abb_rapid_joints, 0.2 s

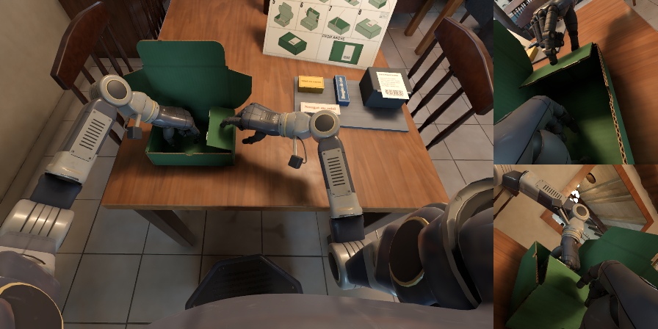R joints 31 13 -30 95 74 -70 -69, 484 -44 830, 31 54 -78, 32 72 62, 41, tips 15 11 125, 14 90 124, 6 44 74, -10 40 66, -21 39 59. L joints 34 51 -61 71 77 -81 -55, 515 104 777, -7 -2 -100, -18 98 -1, 23, tips 15 -20 124, 15 -73 125, 7 -44 74, -10 -40 66, -22 -39 60. Torso joints 495. Base. Head -9 60. Camera 95 -12 1339, 49 -8 -87, -16 -99 0
T_ROB_R: MoveAbsJ [31.5,12.6,-30.0,95.5,73.7,-69.8,-68.8], vmax, fine, tool0;
T_ROB_R: g_MoveTo 41.3;
T_ROB_R: Set_thumb [15.4,10.7,124.8];
T_ROB_R: Set_index [13.9,90.4,124.3];
T_ROB_R: Set_middle [6.5,43.7,73.9];
T_ROB_R: Set_ring [-9.5,40.2,65.6];
T_ROB_R: Set_little [-21.3,39.2,59.2];
T_ROB_L: MoveAbsJ [34.0,51.1,-60.9,71.3,77.0,-81.0,-55.2], vmax, fine, tool0;
T_ROB_L: g_MoveTo 23.2;
T_ROB_L: Set_thumb [15.3,-20.3,124.0];
T_ROB_L: Set_index [15.4,-73.1,125.1];
T_ROB_L: Set_middle [6.6,-43.8,74.0];
T_ROB_L: Set_ring [-9.6,-40.4,66.0];
T_ROB_L: Set_little [-21.5,-39.2,59.7];
Set_torso [494.5];
Set_base [0.0,0.0,0.0];
Set_head [-9.2,60.3];

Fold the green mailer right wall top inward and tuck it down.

T_ROB_R: MoveAbsJ [28.3,15.4,-32.0,96.1,69.0,-68.0,-62.9], vmax, fine, tool0;
T_ROB_R: g_MoveTo 40.0;
T_ROB_R: Set_thumb [15.3,10.6,124.3];
T_ROB_R: Set_index [15.0,87.3,125.4];
T_ROB_R: Set_middle [6.5,43.7,73.5];
T_ROB_R: Set_ring [-9.6,40.3,65.4];
T_ROB_R: Set_little [-21.1,39.2,58.7];
T_ROB_L: MoveAbsJ [34.1,50.0,-60.9,69.8,77.4,-80.3,-57.1], vmax, fine, tool0;
T_ROB_L: g_MoveTo 25.4;
T_ROB_L: Set_thumb [14.4,-18.4,124.9];
T_ROB_L: Set_index [15.3,-72.9,125.1];
T_ROB_L: Set_middle [6.5,-43.8,74.1];
T_ROB_L: Set_little [-21.4,-39.3,59.4];
Set_torso [493.5];
Set_base [0.0,0.2,0.0];
